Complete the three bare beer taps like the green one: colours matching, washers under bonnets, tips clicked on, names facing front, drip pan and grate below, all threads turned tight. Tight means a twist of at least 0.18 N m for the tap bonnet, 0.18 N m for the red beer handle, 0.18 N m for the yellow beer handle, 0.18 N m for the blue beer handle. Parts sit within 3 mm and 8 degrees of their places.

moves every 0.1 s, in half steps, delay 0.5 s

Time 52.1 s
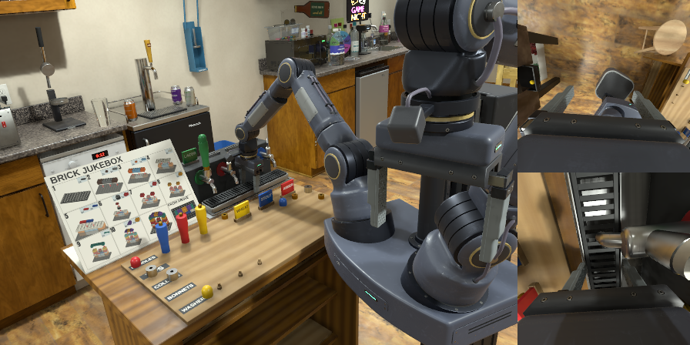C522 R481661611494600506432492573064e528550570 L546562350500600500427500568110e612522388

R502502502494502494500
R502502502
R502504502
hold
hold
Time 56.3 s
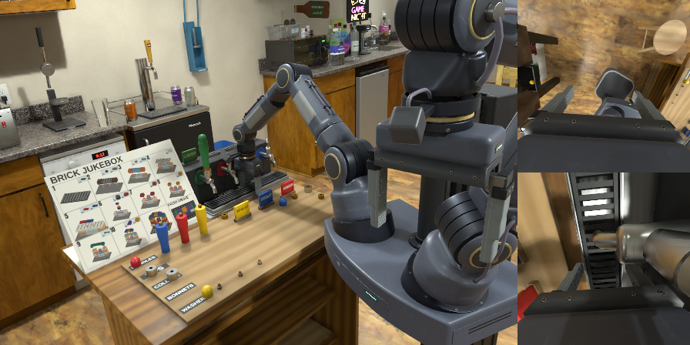C522 R481664611500600500431500573079e526554572 L546562350500600500427500568110e612522388

R509440487
R530422468
R553418447
R573412444
R587406451500500500500
R596404469
R599408486500500500464
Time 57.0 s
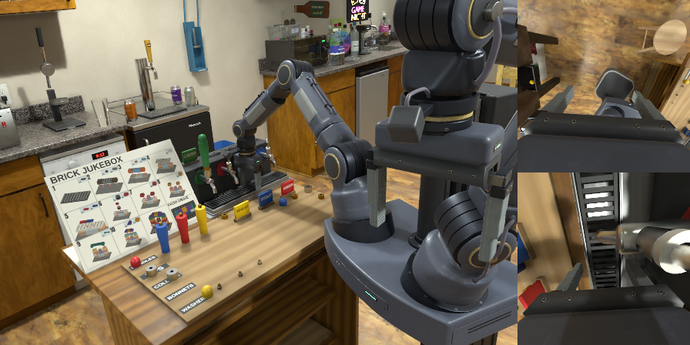C522 R482658610500600500431500573079e528550570 L546562350500600500427500568110e612522388

R604408500
R607418506
R601458506
R595506507
R570566506
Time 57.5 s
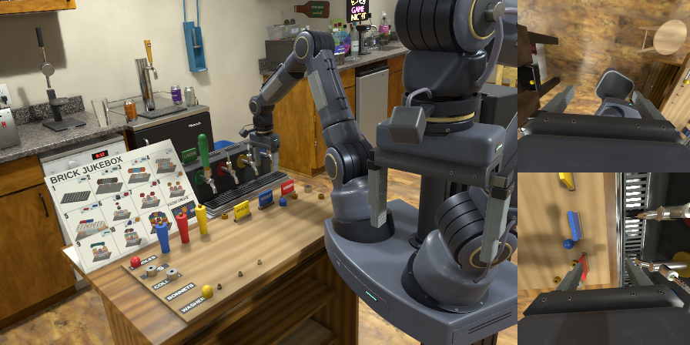C522 R504632598499600500431499573079e543525545 L546562350500600500427500568110e612522388

R548610505
R528632502
R516630501e505544586
R508602500
R504570500
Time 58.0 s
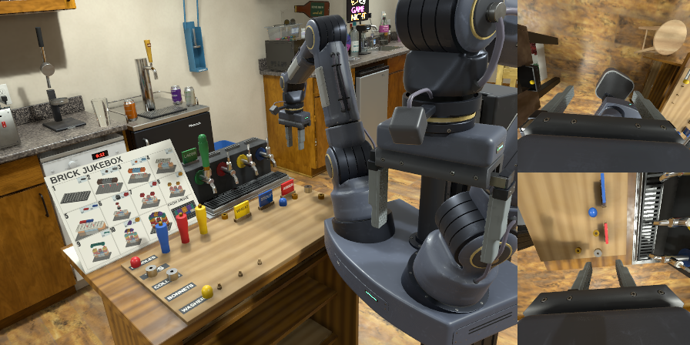C522 R530622600499600501432499573043e545522537 L546562350500600500427500568110e612522388

R500534498
hold
hold
hold
R500514500
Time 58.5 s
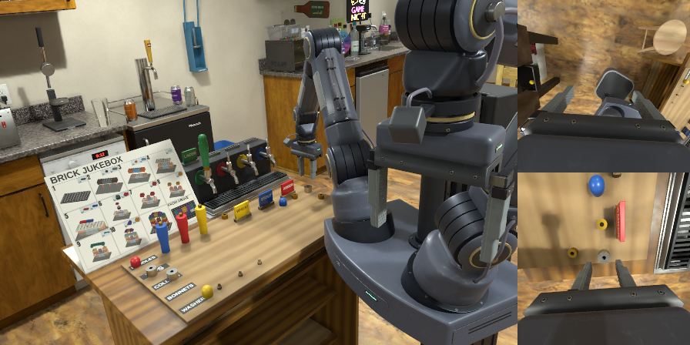C522 R535653600499600500432500573043e545531556 L546562350500600500427500568110e612522388

R500530502
R500532502
R500524500
R500512500
hold
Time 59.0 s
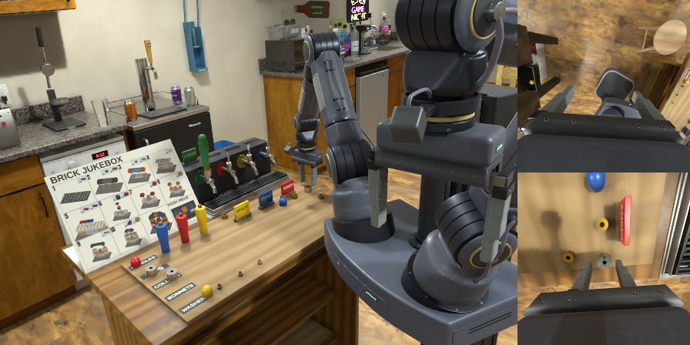C522 R535656600499600500431499573043e545533558 L546562350500600500427500568110e612522388

hold
R502498498500500500474
hold
hold
hold
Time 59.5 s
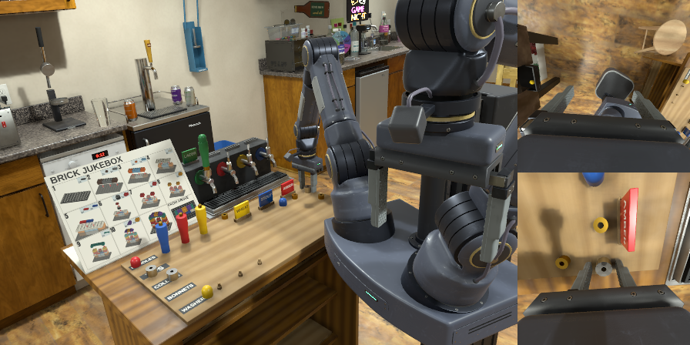C522 R535662600499600500431499573043e545536561 L546562350500600500427500568110e612522388

hold
hold
hold
hold
hold
R500500500
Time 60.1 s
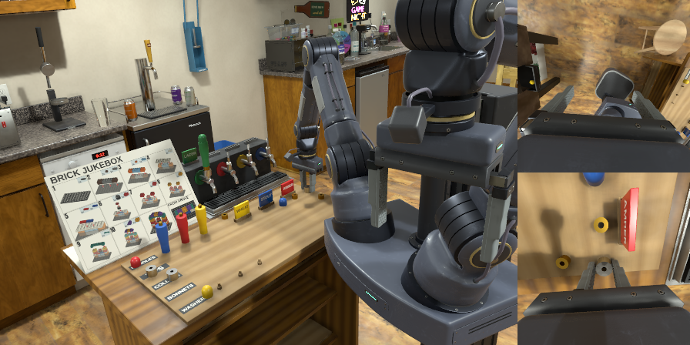C522 R535662600499600500431499573028e545536561 L546562350500600500427500568110e612522388

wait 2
R498474500500494500500
R496446500500488500500
R484414503500474500500
R466396504500462500500
R442394505500454500500
R422406506500452500500
R406428507498452500500
R392440510498452500500
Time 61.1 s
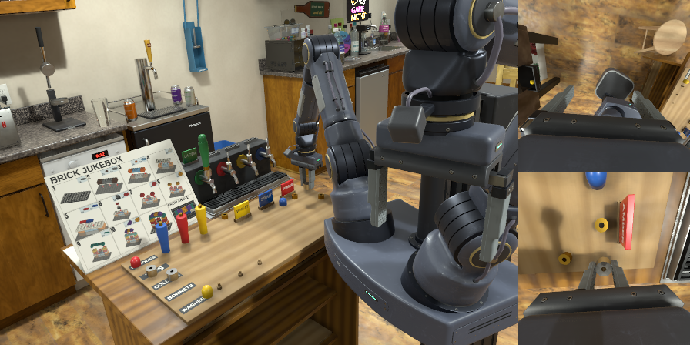C522 R535657600500600500428500570028e545533558 L546562350500600500427500568110e612522388

R388456510500454500500
R384464511500454500500
R382468511500452502500
R384468511500452502500
R386470510500452502500e465544548
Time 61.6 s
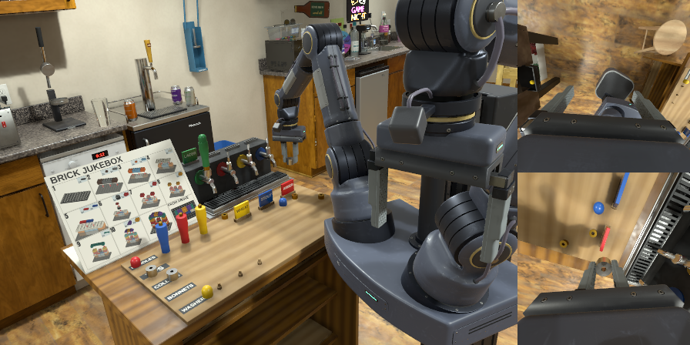C522 R515630602500600500405500531028e544526547 L546562350500600500427500568110e612522388

R396476510502454500500e461548546
R416482509502454500500
R436488506500454502500
R460496504500462502500
R478500501500472502500
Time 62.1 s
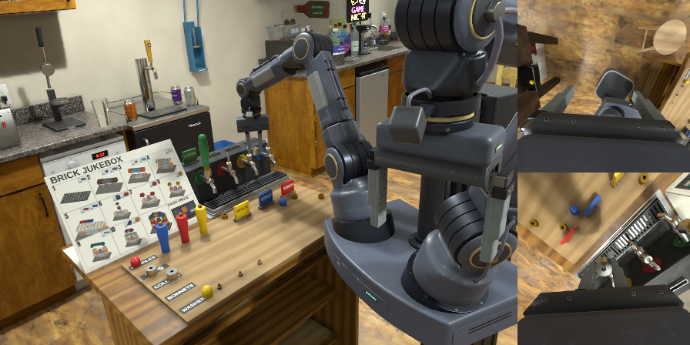C522 R486621605500600499400500491028e538532555 L546562350500600500427500568110e612522388

R492500498500486500500
R500498498500496500500
R502498500
hold
hold
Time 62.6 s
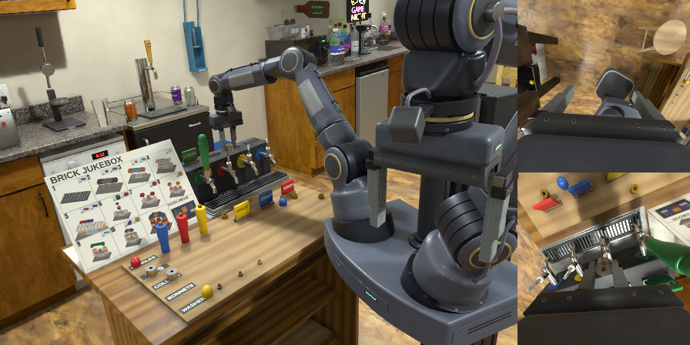C522 R464618607500600500414500449028e528544564 L546562350500600500427500568110e612522388

hold
R504496498
hold
hold
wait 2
R504500500
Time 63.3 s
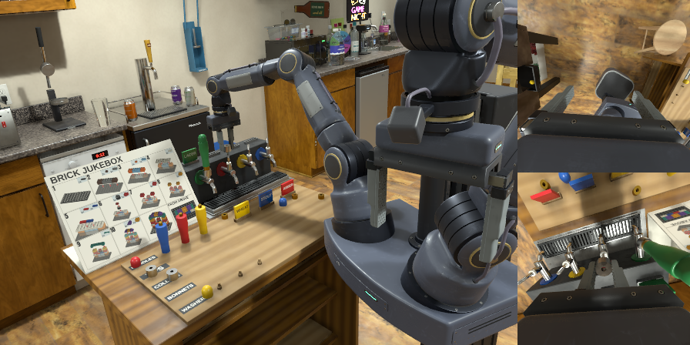C522 R464618607500600500416500446028e528544564 L546562350500600500427500568110e612522388

R504504500
R504506498
R502508498
R502508500
R502508500
R502508500
R502508500
R502508498
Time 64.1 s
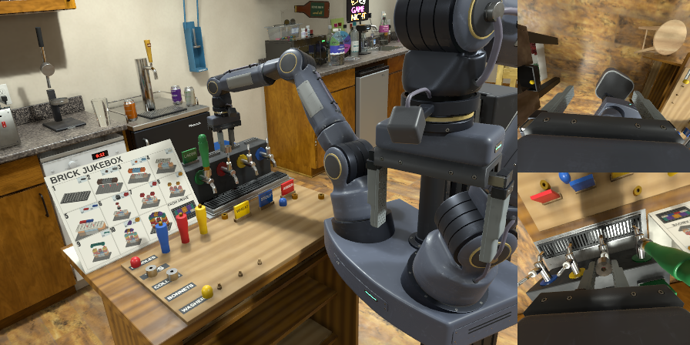C522 R464619607500600500416500446028e528544564 L546562350500600500427500568110e612522388

R502508498
R502510500
R502510500500500502500
R502508500498500504500
R502506500496500506500
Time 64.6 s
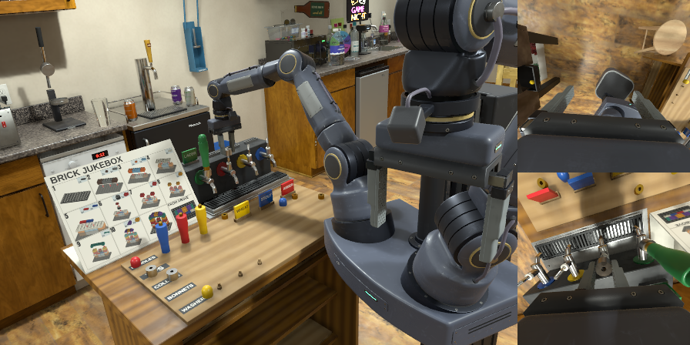C522 R464622607500600500416500446028e528545565 L546562350500600500427500568110e612522388

R504508500494500508500
R504510500494500506500
R504510500496500504500
R504510500
R506510500500500502500
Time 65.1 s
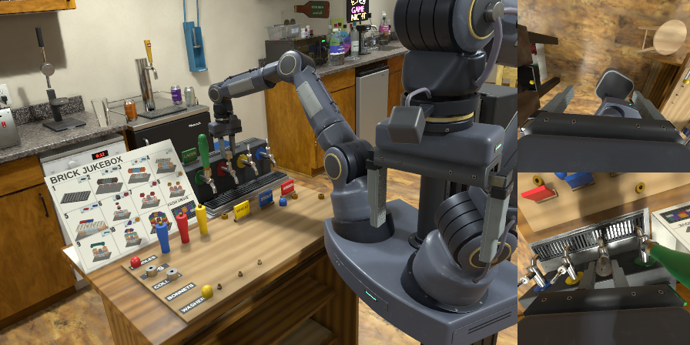C522 R464625607499600499416499446028e528545565 L546562350500600500427500568110e612522388

R504508500504500498500
R504506500507500490500
R502508500507500488500
R502508500504500492500
R502506500502500498500
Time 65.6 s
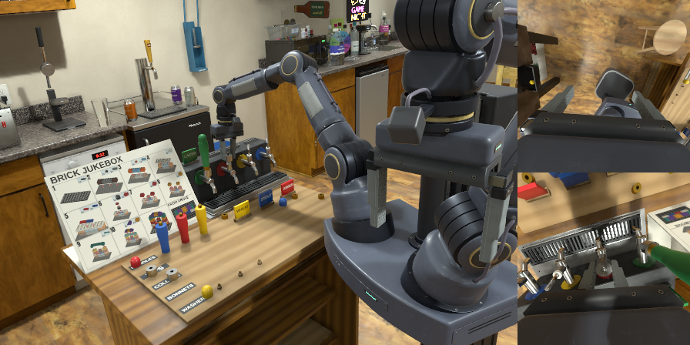C522 R464628607494600495416492446027e530546567 L546562350500600500427500568110e612522388

R502506498
R502508498
R502508500
R502506500
hold
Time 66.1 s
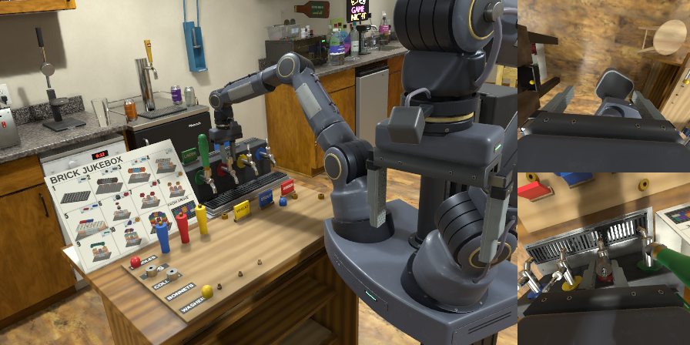C522 R464631607500600500416500446027e527547567 L546562350500600500427500568110e612522388

hold
R504502500500546500500
R504502500500594500500
R504502500500612500500
R504502500500612500500
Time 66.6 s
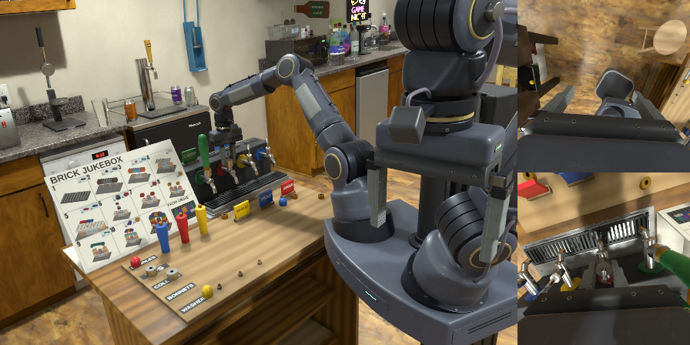C522 R464632607500600500416500446027e526548567 L546562350500600500427500568110e612522388

R504502500500616500500
R504502500500616500500
R504502500498616500500
R504502500498616500500e492498492
R504502500500614500500
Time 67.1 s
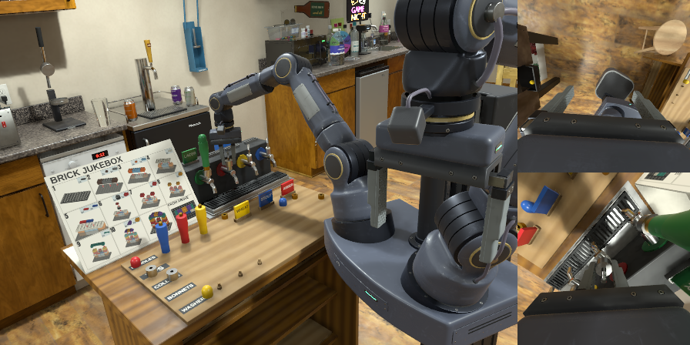C522 R464633607500600500400500506027e525546565 L546562350500600500427500568110e612522388

R504502500500616500500
R504502498498616500500
R504502498498612500500
R504502498500614500500
R504502498500616500500
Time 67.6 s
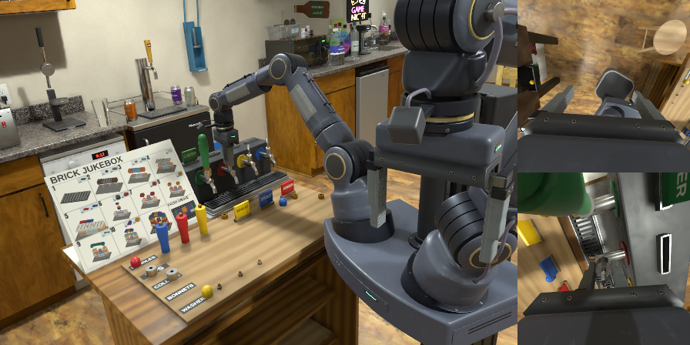C522 R464633607500600500465500594027e521545561 L546562350500600500427500568110e612522388

R504502498498614500500
R504502498498616500500
R504502498500614500500e492500492
R504502498500608500500
R504502498500592500500
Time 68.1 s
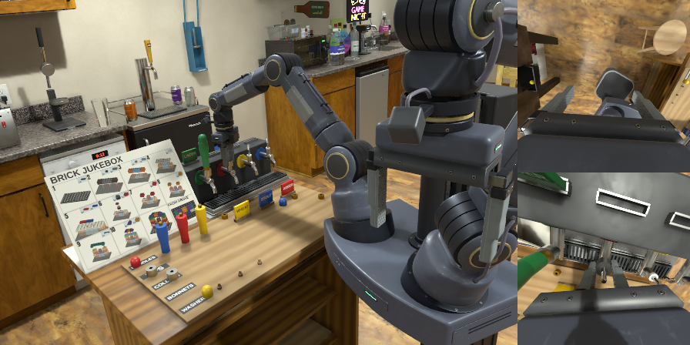C522 R464633607500600500564500577027e517544558 L546562350500600500427500568110e612522388

R504502498500568500500
R504502498500550500500
R504502498500536500512
R504502498500522500500
R504502498500506500500
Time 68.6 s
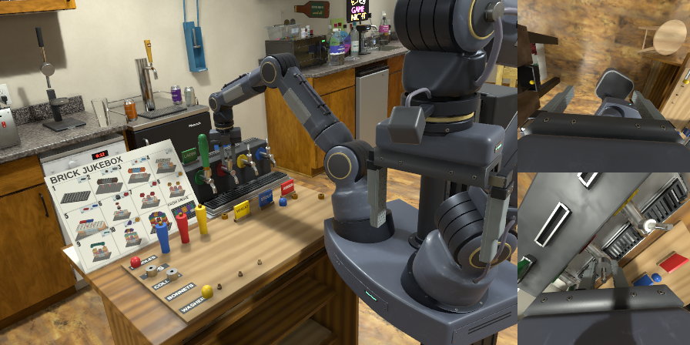C522 R464633607500600500600500490027e514544555 L546562350500600500427500568110e612522388

R504502498500462500500
R502500498500416502500
R502496500500392502500
R502498500500390500500
R502498500500390500500
